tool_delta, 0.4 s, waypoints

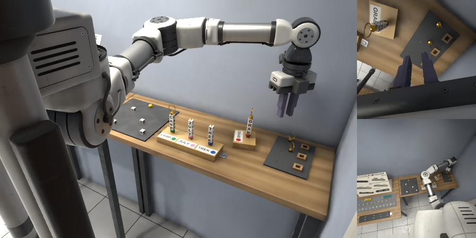R 306 379 657, -1 100 -1, 97 1 26, 20. Base. Camera 1323, 0 52 85, 100 1 0

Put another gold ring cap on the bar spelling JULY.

R482538571500500523500
